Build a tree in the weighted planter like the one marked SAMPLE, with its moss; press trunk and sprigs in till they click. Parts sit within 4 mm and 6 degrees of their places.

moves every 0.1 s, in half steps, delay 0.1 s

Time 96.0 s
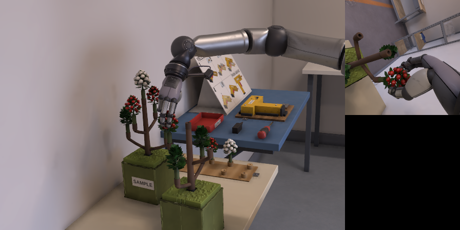C518 R494590520478597505476499403040t512512604i520566605m505565605r491536547e575548568

R502540497
R500546497
R498546499
hold
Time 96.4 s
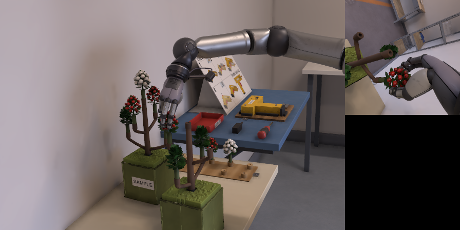C518 R495590520476597504475498403040t510512604i520565605m504565605r491537547e576549568

hold
R498528499e496518499
R498514499
R497500500
R498490499
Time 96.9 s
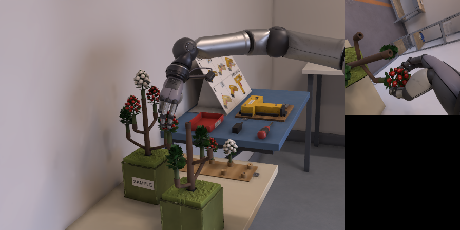C518 R495590520477597505475499403040t510512604i520565605m504565605r491537547e575550568

R500488500501498498500
hold
Rt505544482m500478492
hold
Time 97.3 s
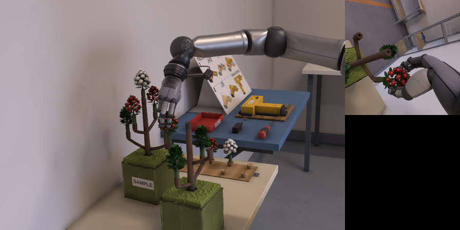C518 R494590520479598505476500403040t512512604i521565605m505565605r491537547e575549568

hold
R504496498t502524495i498488498m500488497
R502498497t501500500i499500500m500499500
Rt500499500i500502500m500501500
Rt500498500i500503500m500502500
Rt500497500i501503500m500503500
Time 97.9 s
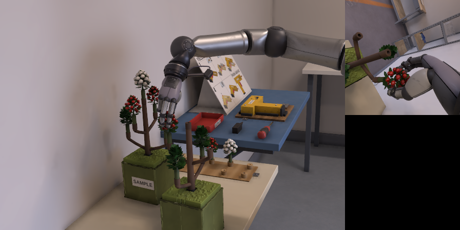C518 R494589520478597505476499403045t512509605i521568605m505567606r491537547e575549568

R501500498i500503500m500503500
Ri500501500
R501496498t500493499i500505500m500507499r500499502
R502472497t501495499i499504500m500505499r500499504
R502444497t501496500i499504500r500499504
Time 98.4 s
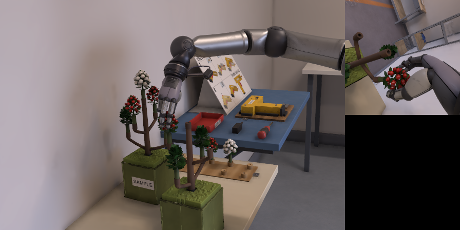C518 R494589520478597505476500403054t512505604i521572605m505572605r491536548e575549568

R503426500500502500500t501500500r501499505
R506426505500504500500
R514444524500508500500r501499504
R523462549500514500500t500501500
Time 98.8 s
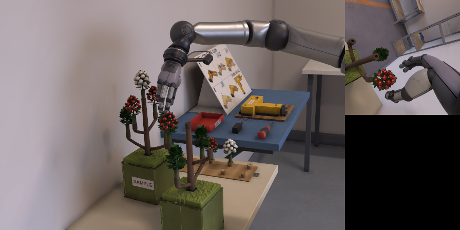C518 R494578520478597505475500403058t513503604i520574605m505574605r492535553e576544567

R535486581500520500500e551494561
R543502606500524500500e565506575
R549518621500528500500e575514580
R550528624500530500500e581514575
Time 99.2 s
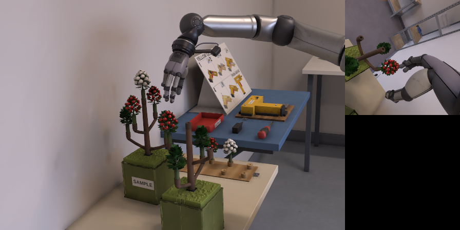C518 R500576535479597508464499407058t513504604i520574605m505574605r492534555e583542575

R547538624501530498500e579520565
R542544623501528498500
R540550624501528498500
R535554623500528500500
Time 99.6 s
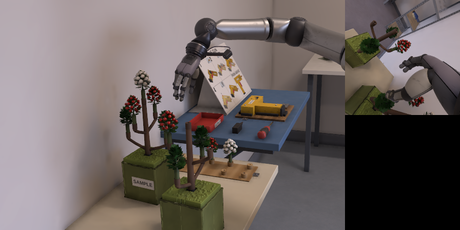C518 R508583559481598512446500416058t513504604i520574605m505574605r492534555e599546589

R531560622500530500500
R529564620500530500500
R526570618501530498500
R525574617503528500500e535534517
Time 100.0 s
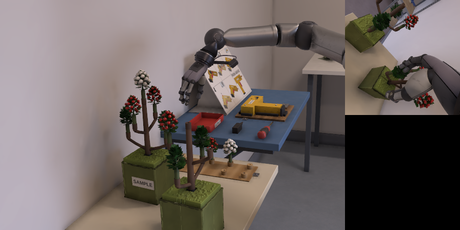C518 R513594581483598514432499426058t513504604i520574605m505574605r492534555e608551594

R526578612503528500500e532540515
R527582611502528501500e528540512
R531586606500528500500
R533588603500528500500
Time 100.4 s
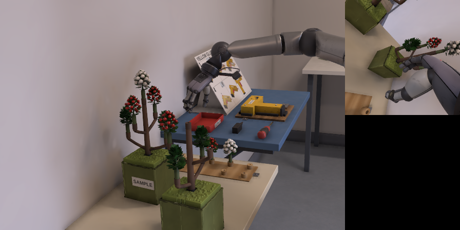C518 R517608600486597517421500439058t513504604i520574605m505574605r492534555e613557596

R537590598500528500500
R539594595502528501500
R543598590502528501500
R545598585503528500500
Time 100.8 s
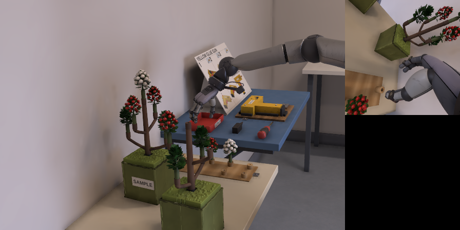C518 R523623615489598519413499451058t513504604i520574605m505574605r492534555e615561597

R539596570501526498500
R532590553501522498500
R518584529500514500500
R510578513
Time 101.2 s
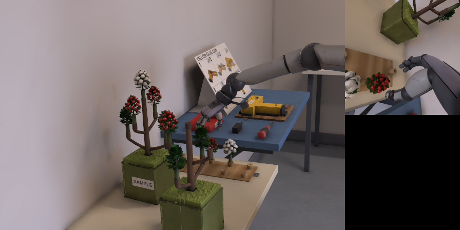C518 R530641628492598521406500465058t513504604i520574605m505574605r492534555e614569596

R503568500
R501560498
R501538496
hold
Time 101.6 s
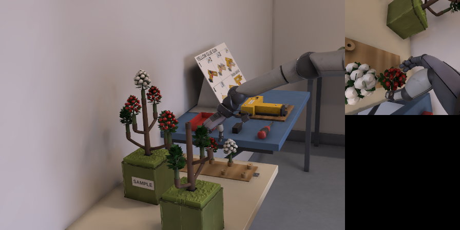C518 R530651628492598521406500465058t513504604i520574605m505574605r492534555e611574594

hold
hold
Rt500506500i500495500m500495500
hold
Rt500506500i500495500m500495500
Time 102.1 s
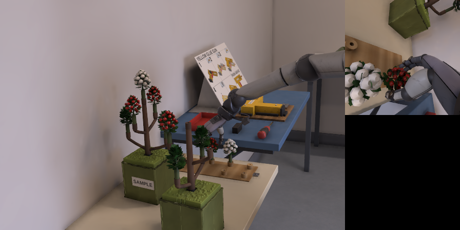C518 R530652628492597521406500465056t513505604i520573605m505574605r492534555e610576594

Rt500505500i500495500m500495500
Rt500505500i500495500m500495500
Ri500498500m500495500
Rm500499500
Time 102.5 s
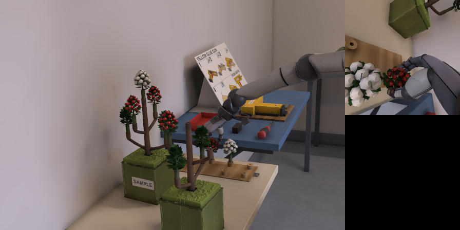C518 R530652628492597521406500465044t513510604i520567605m505567605r492534555e610576594

Rt501513499i499494500m500496499r500500498
Rt501521497i499490499m500492498
Rt501523495i499488498m500490497r500500497
Rt501523495i499487498m500488497
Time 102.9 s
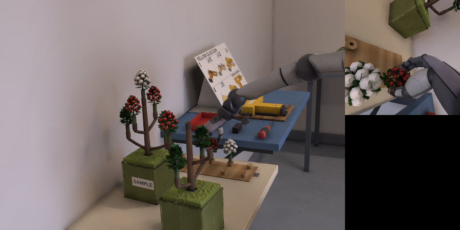C518 R530652628492598521406500465040t513513604i520567606m505566605r492534554e610576594

Rt502522495i499486498m500488497r500500498
Rr500500498
Rr500500498
hold
Rt502521495i499490498r500500498
R501486498
R501466498
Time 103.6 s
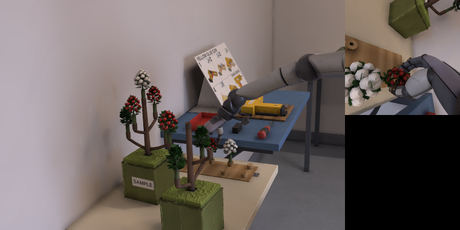C518 R530652628492598521406500465034t512516604i520563605m505563604r492534550e610576594

R499438492i499490498r499501498e527468514
R499416479
R498400460500502500500
R499394438
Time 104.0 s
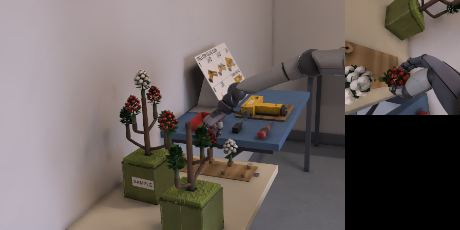C518 R530642627492597521406500465033t512517604i520563605m505563604r491535548e616568597

R499398418500502500500
R499404402
R501412393500502500500
R501418386
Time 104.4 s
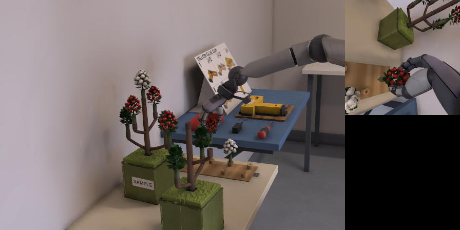C518 R530625613492597521406500466033t512517604i520563605m505563604r491535547e624559599

R504424383e529482502
R508428381498502499500
R512430379
R515434379
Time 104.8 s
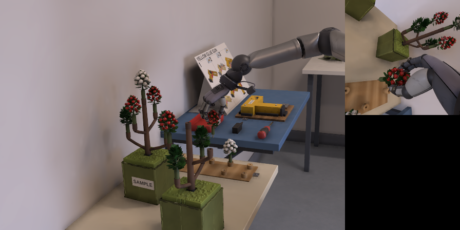C518 R530613594493597521406500467033t512517604i520563605m505563604r491535547e628555599

R516436377500502500500
R517440376t503519495m499492498r500501499
R516444374500502500500
R513448372497502500500
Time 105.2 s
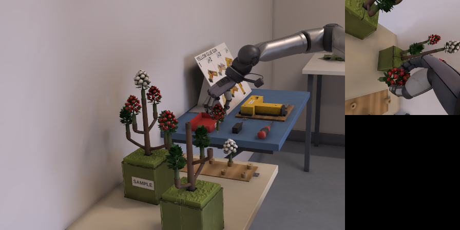C518 R533602573493597522405500468033t513517604i520563605m505563604r491536547e627552599

R507450373
R501450370498502499500e432464482
R491452370500502500500
R484456369
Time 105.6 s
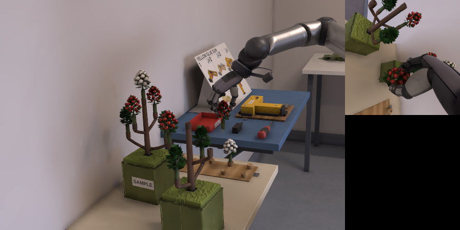C518 R535593552493597521405500469033t513517604i520563605m504562604r491536547e616545596

R474458369500502500500
R467458371
R461460372500502500500e398452426
R457464374499502502500e402458417
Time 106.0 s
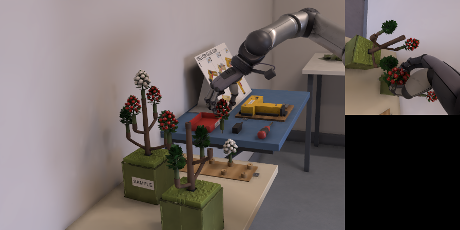C518 R530586530494597522404500470033t513517604i520563605m504562604r491536547e599535585

R457472381e411470416
R459482394499502502500e424476419
R466496417e441490435
R478512444
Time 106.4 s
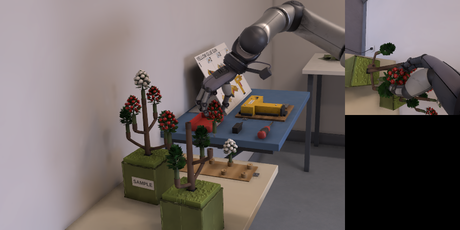C518 R523582510493597521404500472033t513517604i520563605m504562604r491536547e585531572

R488518470
R494514488500500500500
hold
hold
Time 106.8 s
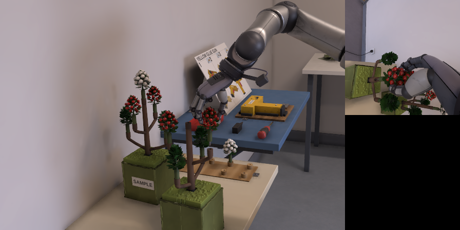C518 R521584505493598521404500472034t514516604i520564605m504563605r491536547e582532569

hold
R501502498t500521495i499488498
R502506501
R502510501
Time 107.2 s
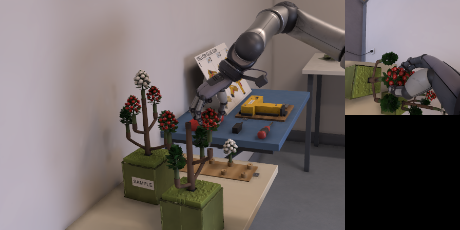C518 R521585505493598521404500472037t513514604i520565605m504564605r491536547e582532569

R502514501
R501518498
R501520498
hold
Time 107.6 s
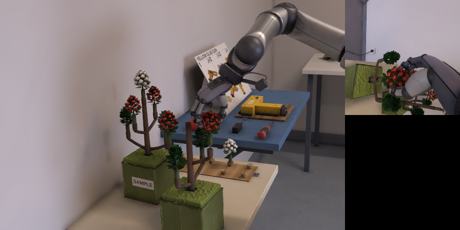C518 R521587505493598521404500472039t512513604i521565605m504565605r491536547e582532569

R501508498
hold
hold
hold
R501508498t503529492i498484497m501488497
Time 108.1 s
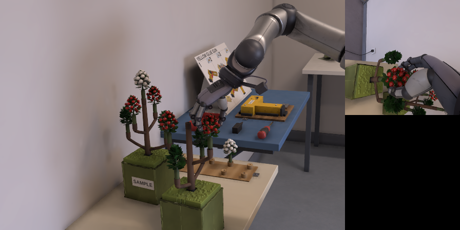C518 R521589505493598521404500472040t512512604i521566605m504565605r491536547e581533569

R501518498t505541484i497478494m501481494r500500501
R501528498t505543483i497477494
R502532497t506544482i497475493m500478493
R502540497
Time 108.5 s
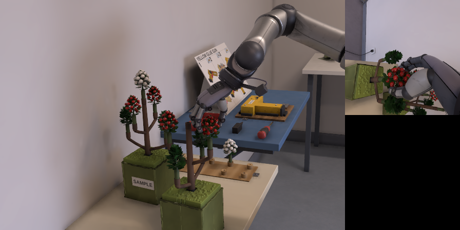C518 R520590505493597521404499472040t511513604i521566605m505565605r491536547e581534569

R501546498
R500546500
hold
hold
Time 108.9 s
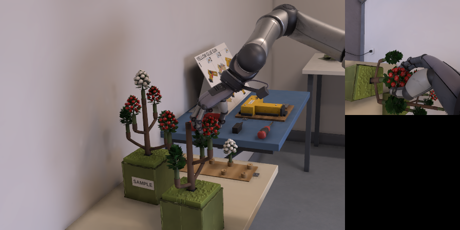C518 R521591505491597521404497473039t510514604i521566605m505565605r491536547e581534568

hold
R501526498e494514501
R501512498e499508504
R501500498
R501490498
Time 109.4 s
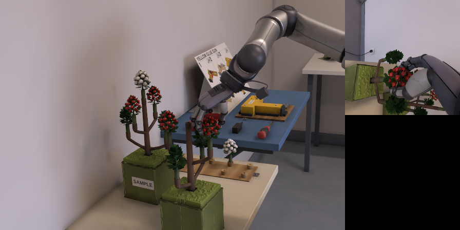C518 R521591505492597521404498473039t510514604i521566605m505565605r491536547e581535569

R501490498
hold
hold
hold
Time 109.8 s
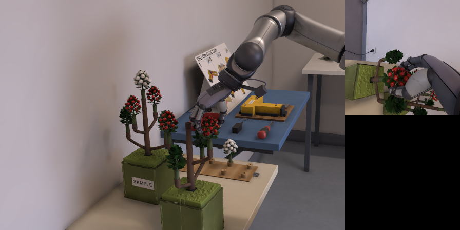C518 R520590506493598521404499472039t511513605i522565605m505564605r491536547e581534569

R504496495t502524494i498488498m500489497
R502498497t499500500i500499500m500499500
R502500497t500499500i500502500m500501500
Rt500498500i500503500m500502500
Rt500497500i500504500m500503500
Rt501495500i499504500m500504500r500499502
Rt501498500i499502500r500498504
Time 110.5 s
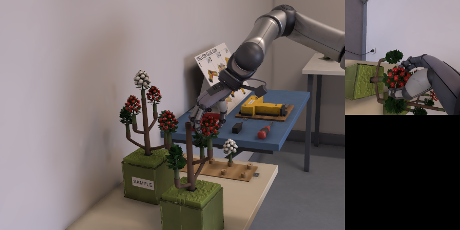C518 R520590506493598521404499472047t511509605i522570605m505568606r491536547e581534569

Rt501501500i499499500r500499504
Rt501503500i499497500m500498500r501497505
Rt501503500i499497500r501498506
R500492497t501496500i499504500m500504500r501499506
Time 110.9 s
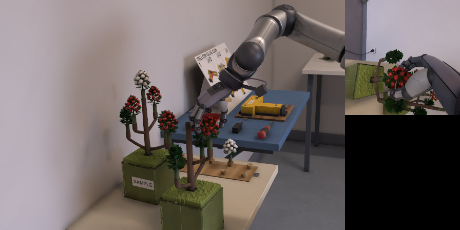C518 R520590506493598521404499472049t512508605i521570605m505570606r491534551e581534569

R500468497r500500506
R500444497t500495500i500506500m500506500r500501505
R501428498i500503500r500501501e514474498
R503432505500502500500i500501500m500501500r500501498e515480504
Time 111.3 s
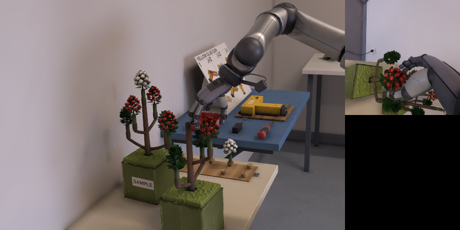C518 R520586506494598521404500472055t512505605i520574605m505574606r492533558e582532569

R508450522500506500500
R512472546500510500500
R521496573500516500500
R528514596500520500500e554516561
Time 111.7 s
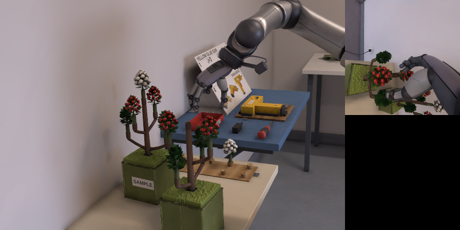C518 R521577509494598521403500474058t512504605i520575605m505575606r492534556e585529571

R533528613500524500500e563524568
R535540620500526500500e568534569
R535546620501526498500e570538566
R533552619501526498500
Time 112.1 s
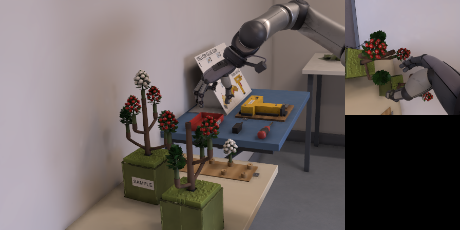C518 R526580527497598521401499487058t512504605i520575605m505575606r492534556e595532582

R530554616501526498500
R529558615501526498500
R527562614500526500500
R528564612500528500500e567550535
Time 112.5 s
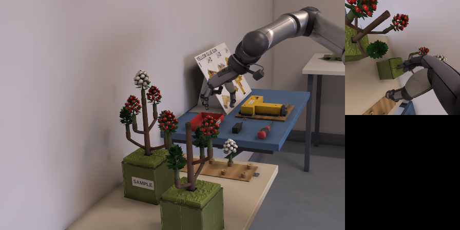C518 R532591550501598522400500505058t512504605i520575605m505575606r492534556e611541593

R526566612502528501500e563552530
R526568612503528500500
R524570611503528500500
R524572611501528498500
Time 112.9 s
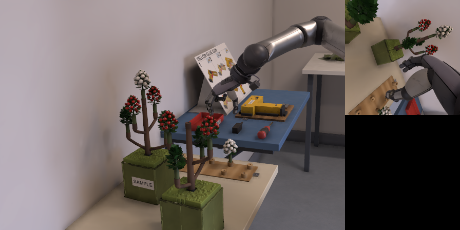C518 R536603570504598522402500521058t512504605i520575605m505575606r492534556e621549598

R522570610500528500500
R524570611500528500500
R524570611500528500500
R524572611501530498500
